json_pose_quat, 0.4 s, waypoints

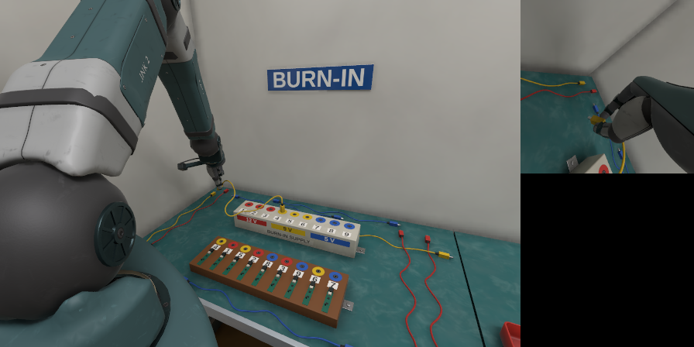R 518 435 138, 18 4 -98, 64 75 14, 2, tips 16 34 124, 16 57 125, 6 45 63. Base. Camera 62 -236 508, 64 66 -39, 70 -71 -6
{"arm": {"position": [0.518, 0.435, 0.138], "rotation": [0.076, 0.347, 0.934, 0.048], "gripper": 0.002, "thumb": [0.016, 0.034, 0.124], "index": [0.016, 0.057, 0.125], "middle": [0.006, 0.045, 0.063]}, "base": [0.000, 0.000, 0.000]}

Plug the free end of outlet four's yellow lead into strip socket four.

{"arm": {"position": [0.475, 0.389, 0.138], "rotation": [0.169, 0.228, 0.959, 0.012], "gripper": 0.000, "thumb": [0.018, 0.043, 0.122], "index": [0.017, 0.048, 0.122], "middle": [0.006, 0.045, 0.062]}, "base": [0.000, 0.000, 0.001]}
